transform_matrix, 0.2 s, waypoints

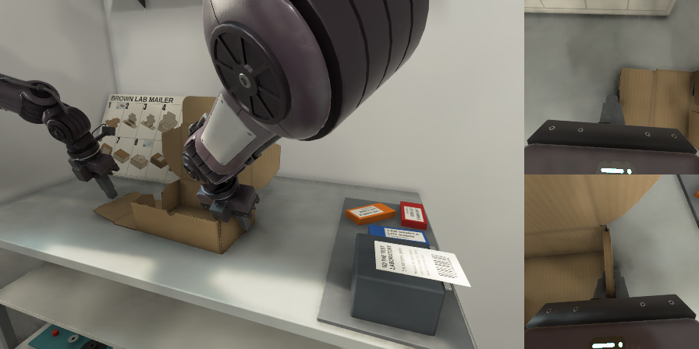R 487 -110 807, 53 2 -85, 4 -100 0, 9. L 456 280 814, 34 1 -94, 4 -100 0, 0. Base. Camera -4 -414 1123, 84 43 -33, 46 -89 0
right matrix: 0.849 0.041 0.526 0.487 0.036 -0.999 0.019 -0.110 0.526 0.002 -0.850 0.807; gripper: 0.009
left matrix: 0.939 0.038 0.343 0.456 0.037 -0.999 0.008 0.280 0.343 0.005 -0.939 0.814; gripper: 0.000
base: 0.000 0.000 0.000

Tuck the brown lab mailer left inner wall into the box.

right matrix: 0.837 0.037 0.546 0.485 0.034 -0.999 0.016 -0.110 0.546 0.005 -0.838 0.797; gripper: 0.007
left matrix: 0.938 0.038 0.345 0.457 0.037 -0.999 0.010 0.270 0.346 0.004 -0.938 0.809
